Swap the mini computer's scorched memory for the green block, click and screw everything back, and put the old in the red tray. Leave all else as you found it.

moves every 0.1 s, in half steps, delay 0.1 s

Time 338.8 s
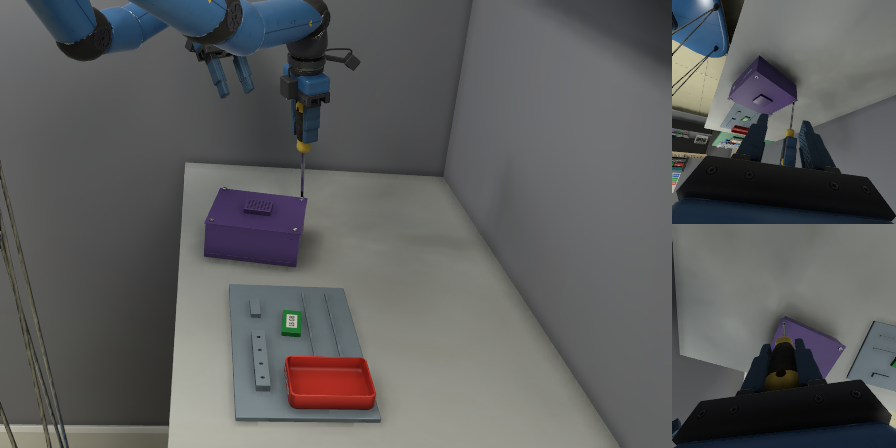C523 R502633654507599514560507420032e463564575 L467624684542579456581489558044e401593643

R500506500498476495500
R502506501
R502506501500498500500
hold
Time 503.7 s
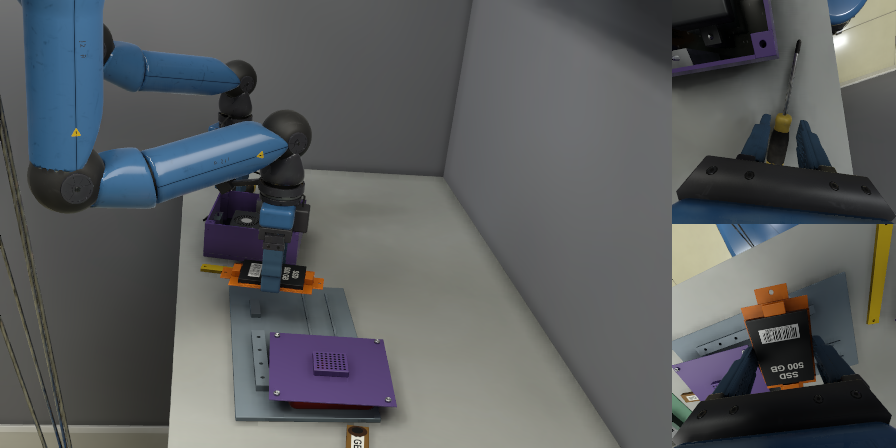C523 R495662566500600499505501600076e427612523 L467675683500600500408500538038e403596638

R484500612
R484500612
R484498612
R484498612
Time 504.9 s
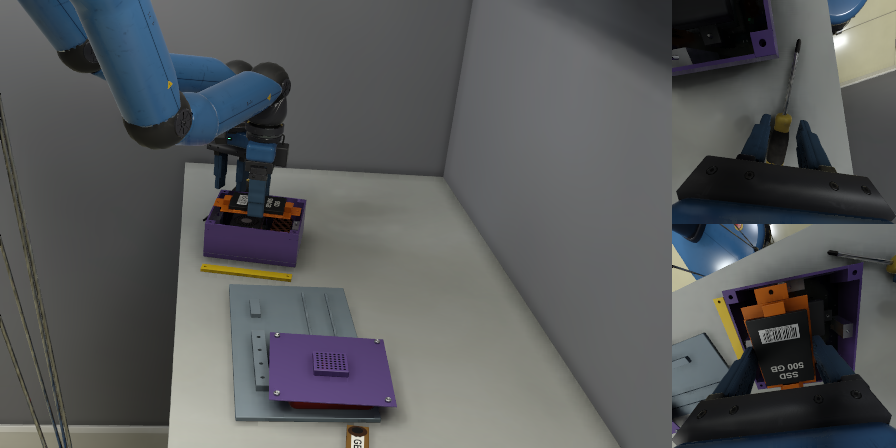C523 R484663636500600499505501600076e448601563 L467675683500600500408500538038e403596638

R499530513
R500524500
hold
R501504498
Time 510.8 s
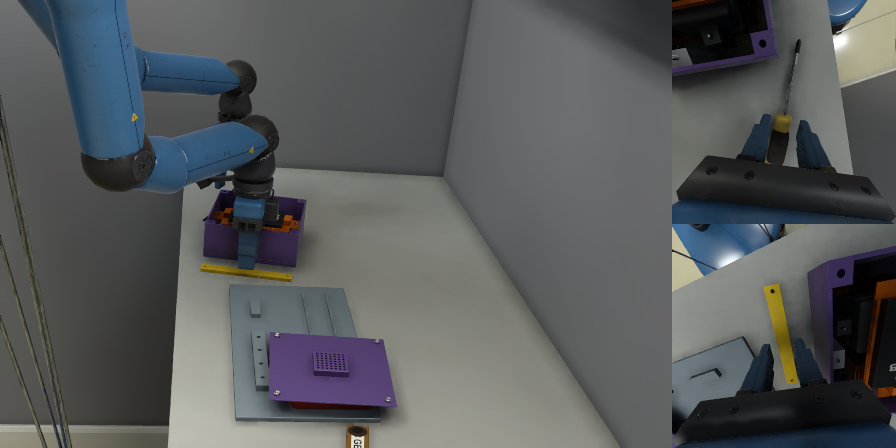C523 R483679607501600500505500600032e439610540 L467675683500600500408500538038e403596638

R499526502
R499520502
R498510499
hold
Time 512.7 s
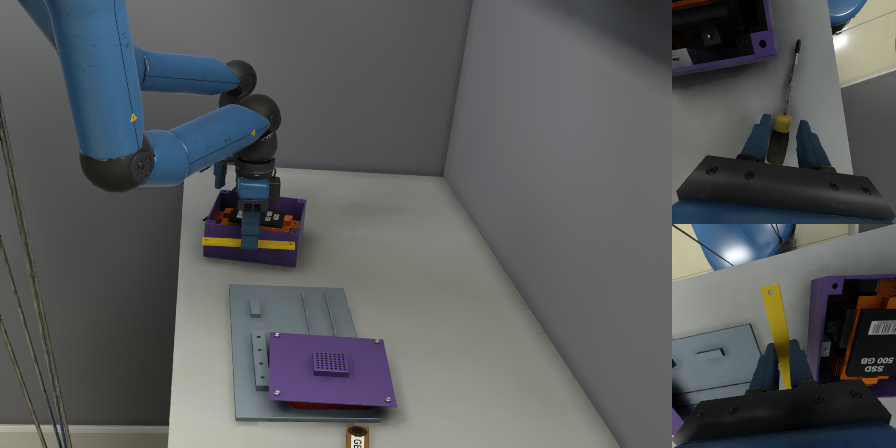C523 R483668608501600500484500599019e439610540 L467675683500600500408500538038e403596638

R502472536499420502500
R502490548500418500500
R501500552500418500500
R503500553500418500500
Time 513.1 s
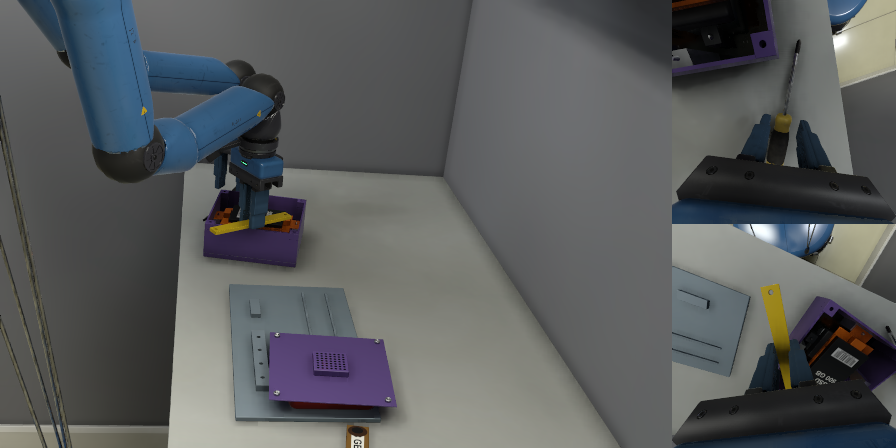C523 R483663616500600500431500572019e442608546 L467675683500600500408500538038e403596638

R500498554500418500500
R500498554500422500500
R503498560502436501500
R502500567502454501500
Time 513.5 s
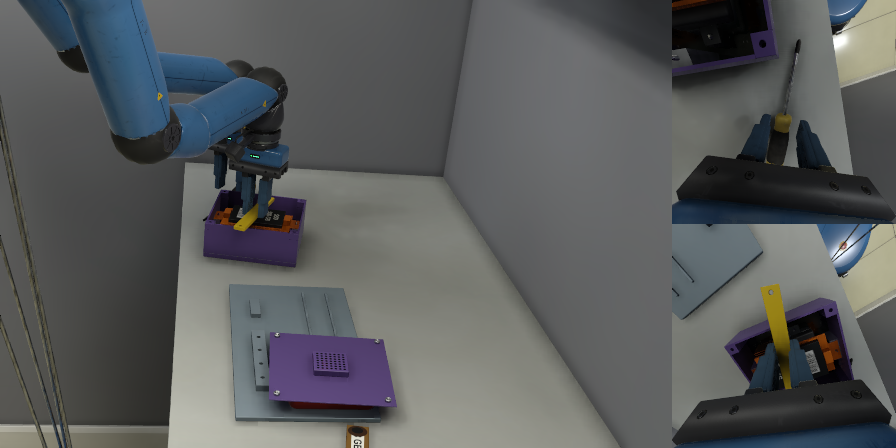C523 R483663628500600500402500521019e446605556 L467675683500600500408500538038e403596638

R502506559501474498500
R502512543
R501508522
hold
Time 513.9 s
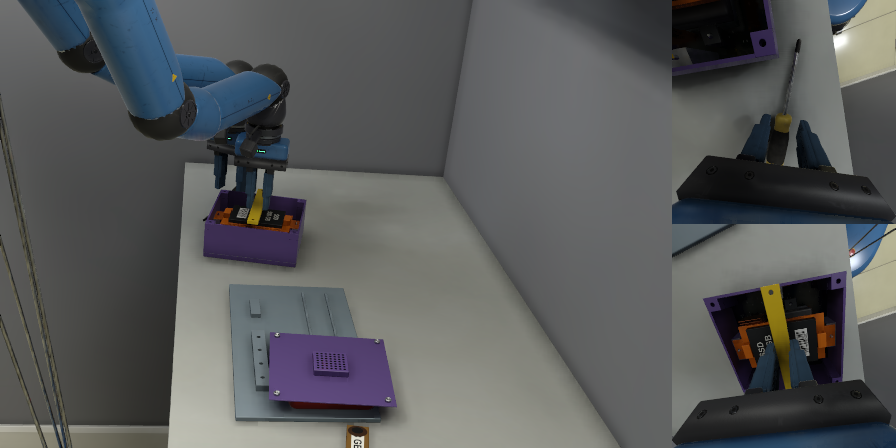C523 R484665640500600500400500504019e449599567 L467676683500600500408500538038e403596638

hold
hold
R500500500
hold
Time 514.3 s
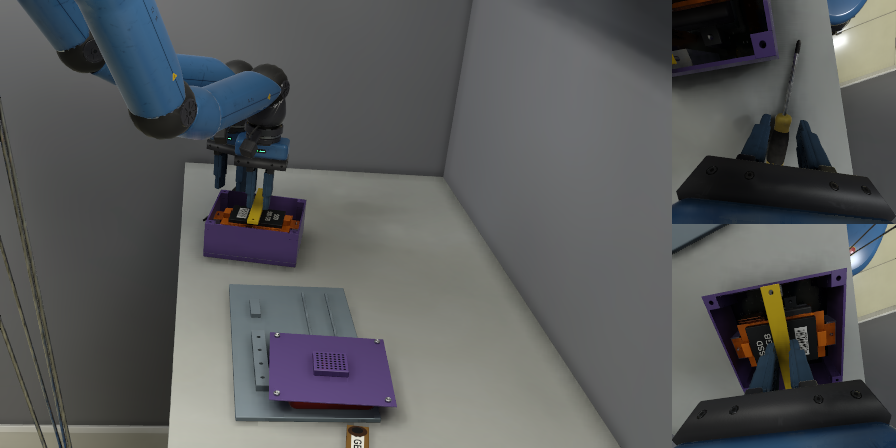C523 R484665639500600501400500504019e449599567 L467675683500600500408500538038e403596638

hold
hold
hold
hold
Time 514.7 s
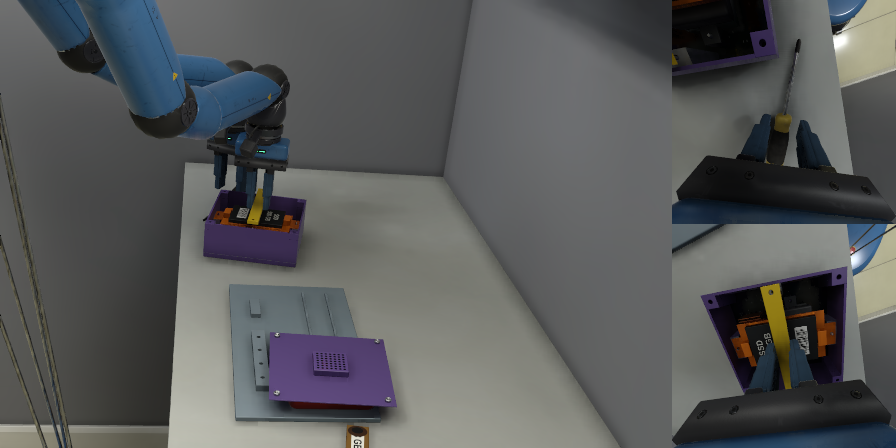C523 R484665640500600500400500505019e450598567 L467675683500600500408500538038e403596638

R500508500499502502500
R500518500
R502518501
R500514500
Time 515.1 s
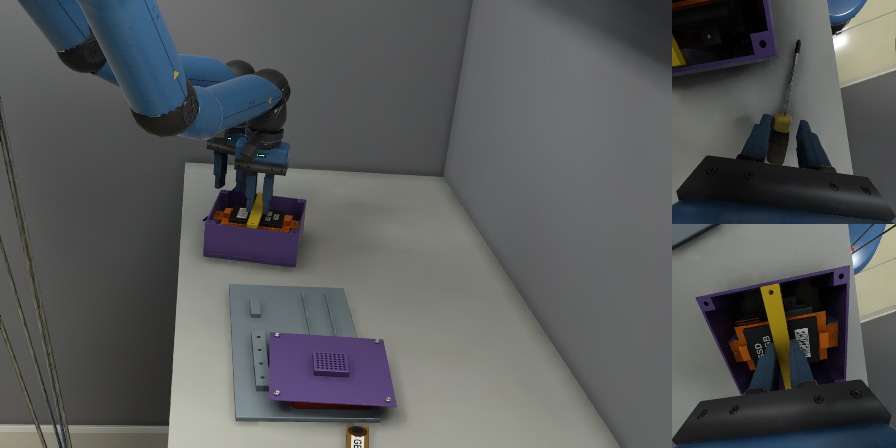C523 R484668640500600500400500505019e450598568 L467675683500600500408500538038e403596638

R500508500
R498506499
hold
hold
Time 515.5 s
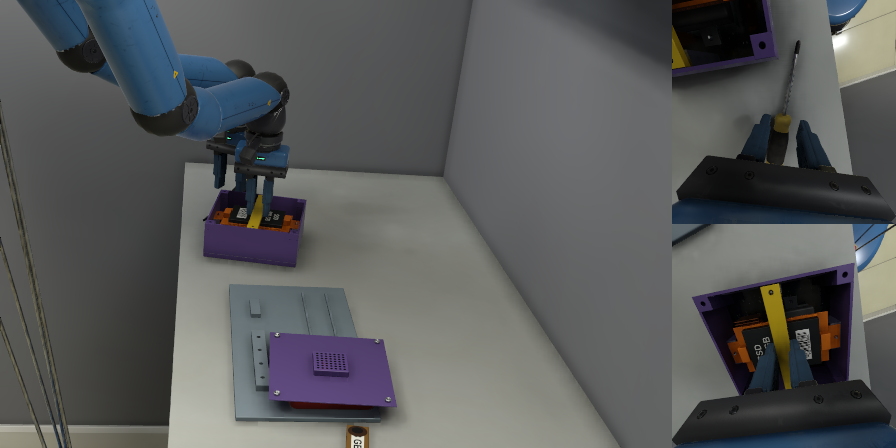C523 R484668640500600500400500505019e450598568 L466675682500600500408500538038e403596638

R498514499
R498522499
R500528500
R500536500
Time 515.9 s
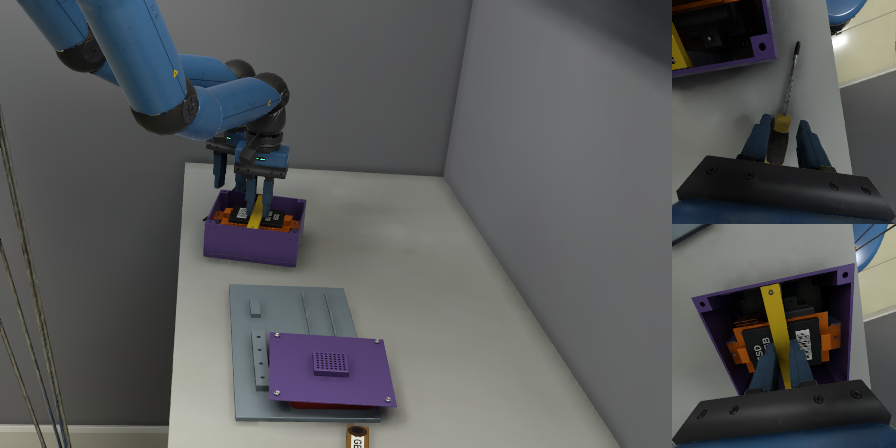C523 R484669640500600500400500505019e450597569 L466675682500600500408500538038e403596638

hold
R500534500
R500520500
R500506500
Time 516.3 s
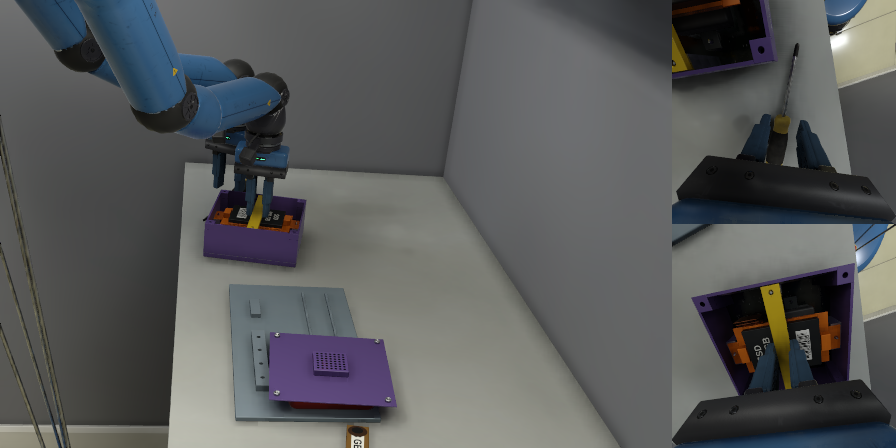C523 R484669640500600500400500505019e451597569 L466675682500600500408500538038e403596638

R500500500
R500498500
R499496502
hold
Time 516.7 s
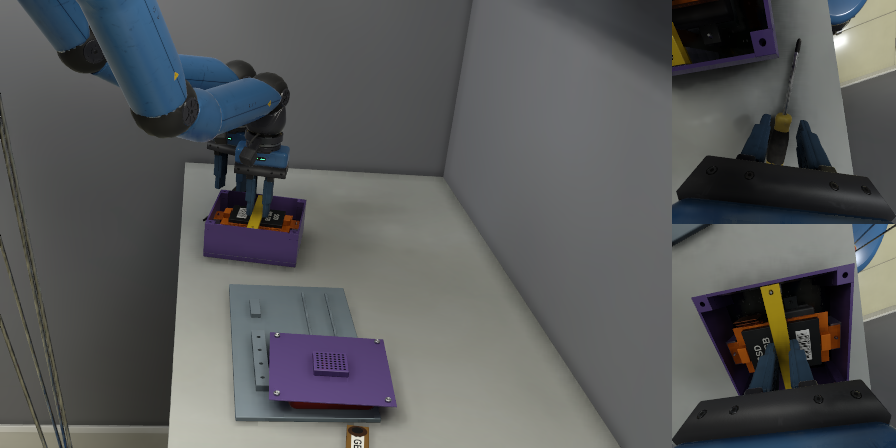C523 R484669640500600500400500505019e450598568 L467675683500600500408500538038e403597638

hold
hold
R500496500500500500513
hold
hold
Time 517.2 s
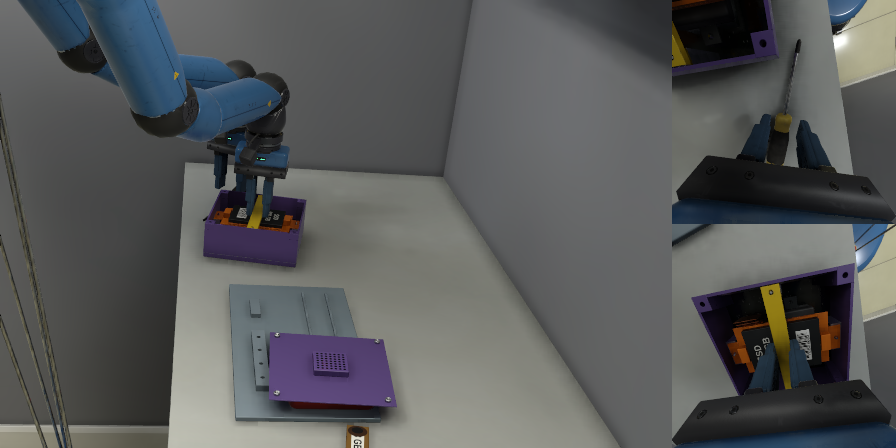C523 R484669640500600500400500505019e450598568 L467675683500600500408500538038e403597638

hold
R500498496499502502500
R506482483500510500500
R516466465503518499500
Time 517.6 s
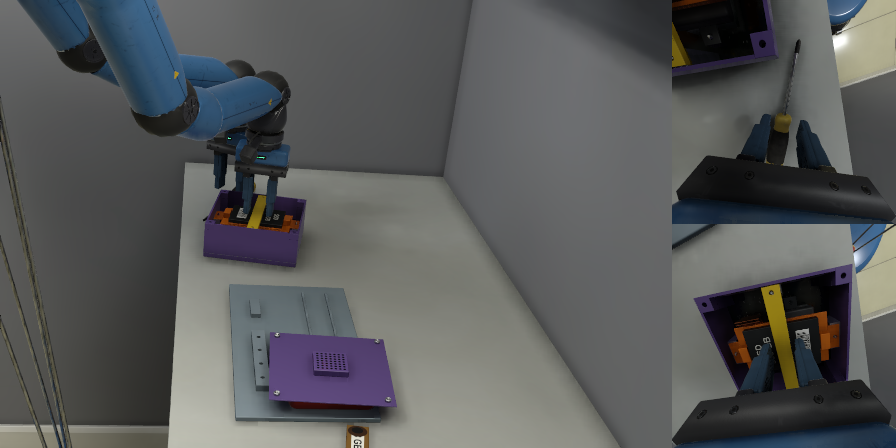C523 R484667639500600500400500507032e450598568 L467675683500600500408500538038e403596638

R528472435504528498500
R539484409505534496500
R545494394507536497500
R546498392505538499530
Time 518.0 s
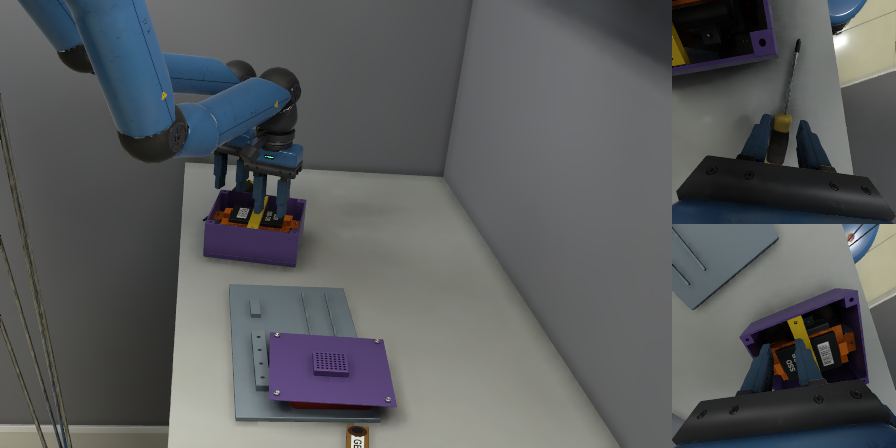C523 R491662624502600504404501529032e448604556 L467675683500600500408500538038e403596638

R546502392504538498500
R547502395503538495500
R547502395503538495500
R547500395503538495500
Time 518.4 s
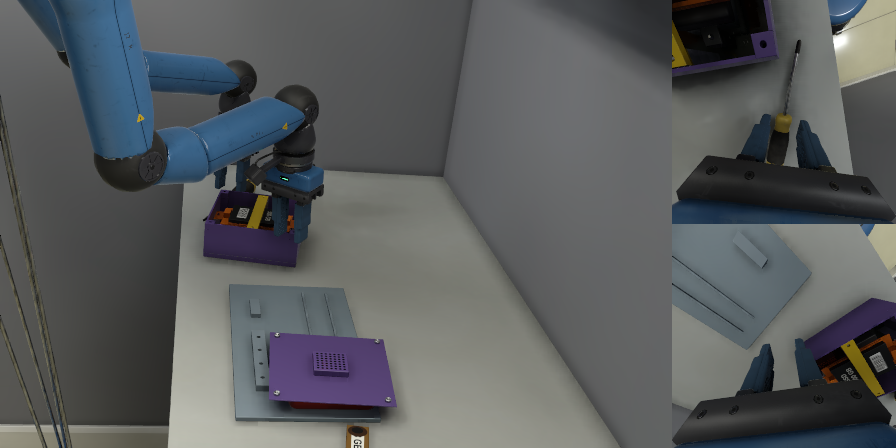C523 R502662600506600507417501555032e444609540 L467675683500600500408500538038e403596638

R548500393503538495500
R548500393503538495500
R548500393503538495500
R548500393503538495500
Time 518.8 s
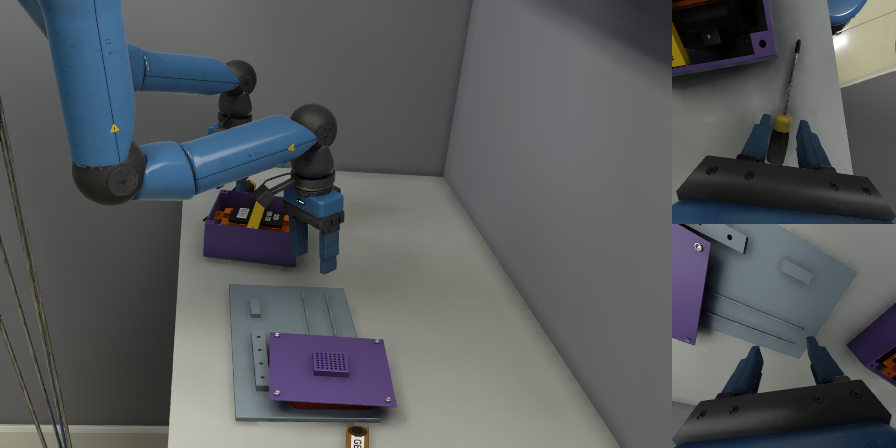C523 R512662577511599507436501577062e439611531 L467675683500600500408500538038e403596638

R550500394503538495500
R548502393501538494500
R548500393501538494500
R548500393501538494500
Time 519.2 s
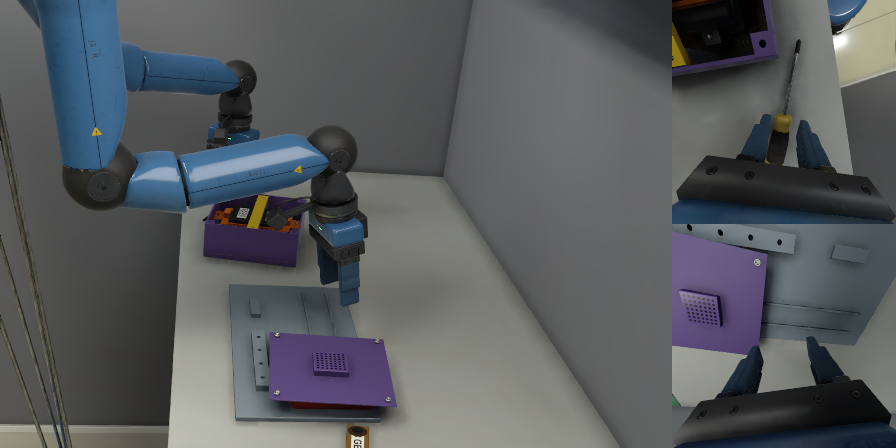C523 R523662553517598506461501592062e437611527 L467675683500600500408500538038e403596638

R548500393501538494500
R548500398501536494500
R539500416500528496500
R529500440500520496500
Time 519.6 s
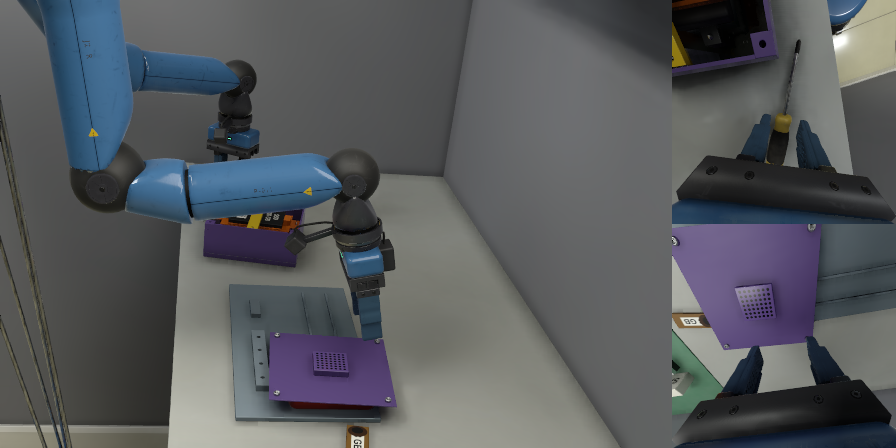C523 R533662531522598503487500599062e440611525 L467675683500600500408500538038e403596638

R516500470499512497500
R503498490498504499500
hold
hold
